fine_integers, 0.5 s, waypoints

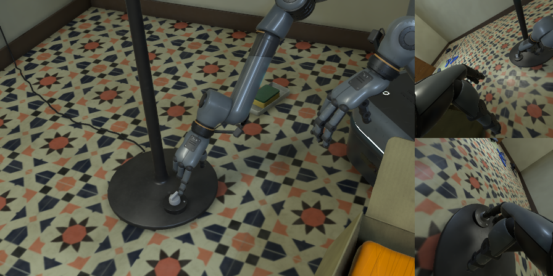R 694 -205 71, 11 -17 -98, 83 56 -1, 71, tips 17 -13 122, 29 105 124, 6 44 75, -13 40 67. L 424 81 374, 0 0 -100, -100 0 0, 96, tips 17 13 122, 29 -106 123, 6 -107 125, -18 -107 121. Camera 937 753 1026, -23 -73 -64, -94 34 -6
69411,-20470,7119,13802,26202,-1504,7081,1678,-1277,12187,2897,10517,12378,560,4392,7504,-1311,4027,6671,42356,8115,37413,-22215,22214,4,9600,1689,1265,12196,2906,-10599,12349,560,-10690,12459,-1799,-10702,12099

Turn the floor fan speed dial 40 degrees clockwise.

69502,-20546,7040,13790,26205,-1508,7092,1747,-1246,12236,2916,10591,12314,560,4391,7493,-1298,4028,6660,42356,8118,37414,-22213,22214,2,9600,1688,1263,12196,2906,-10597,12349,560,-10688,12460,-1799,-10703,12099
